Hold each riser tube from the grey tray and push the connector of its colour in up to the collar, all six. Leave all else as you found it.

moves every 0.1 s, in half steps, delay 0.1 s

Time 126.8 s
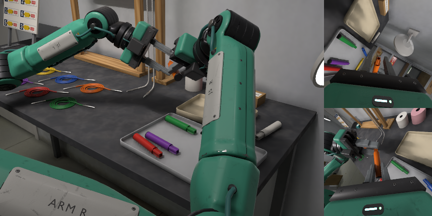C527 R509570427458557570586549512018e512581309 L510571442585547476549413507034e381584474

R501500466501500498500 L469484524
R507506438503498495500 L448472549501500498500
R513520425504490486500 L454476562
R518538426506484477500 L474488562502502499500
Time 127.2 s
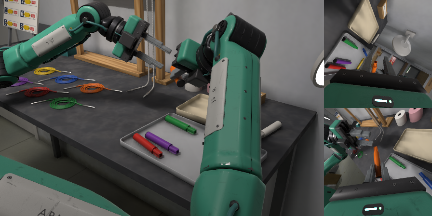C527 R511571418459558571588546513018e511580301 L504567449586546477549413507034e376583478

R522554433507480473500 L491498540
R524560441508480471500
R523562443508482471500
R521564444509482472500
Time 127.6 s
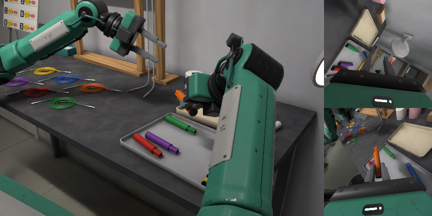C527 R516583404461562568592527529018e507578286 L502567455585546476549413506034e372582481

R520566448509480472500 L496498501
R519570457509482472500
R512570471505486476500
R504566484503488482500
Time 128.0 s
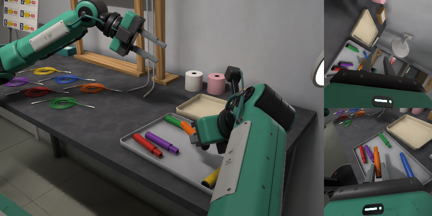C527 R521598394464565567590506542018e502574274 L502567456585546476549413506034e372582481

R500550494503494489500
R499536498501498496500
R498520499
R496510501500500500510
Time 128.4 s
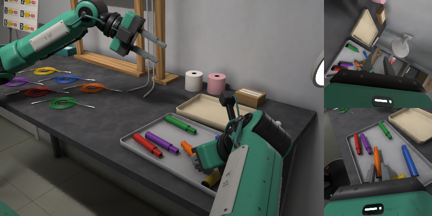C527 R521609393465566566589500546018e500576272 L502567456585546476549413506034e372582481

R496502501500500500508
hold
hold
R498498499
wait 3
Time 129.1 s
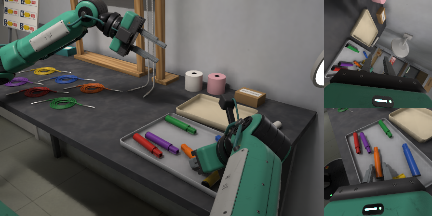C527 R521610393465566566589500546026e500577272 L502567456585546476549413506034e372582481

R498480499 L482490503500500500540
R498458501 L469482507500500500540
R495432504 L459476510499500498540
R490414509500500500540 L459476508499500498540e476506511
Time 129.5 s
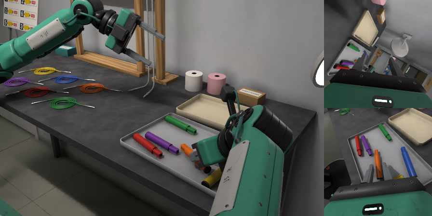C527 R521604393465566566589500546026e501575273 L498565457585546477549413506079e370582483

R485406525500500500540 L463480509500500500524
R477410542500500500540 L473486506
R473424550500500500540 L485490505
R474442547500500500538
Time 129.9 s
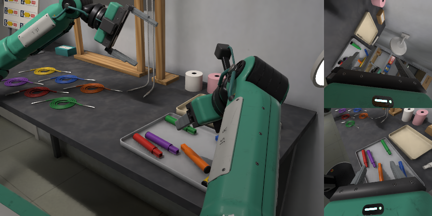C527 R518585400465566566589500546083e504575279 L491561458586546477549413506110e365582485

R483466528
R492486509
hold
hold
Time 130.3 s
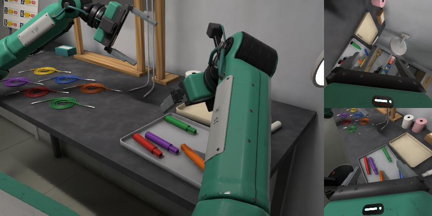C527 R515579405465566566589500546110e507577287 L491561458586546476549413506110e365582485

hold
hold
R498498501
hold
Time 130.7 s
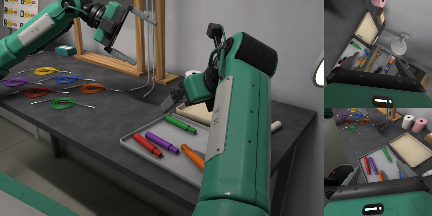C527 R515580405465566566589500546110e507577287 L491561459586546476549413506110e365582485

L496498499
hold
hold
hold
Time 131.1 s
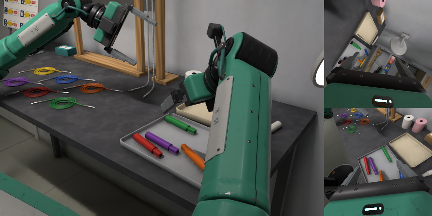C527 R515580405465566566589500546110e507577287 L491561458586546476549413506110e365582485

done
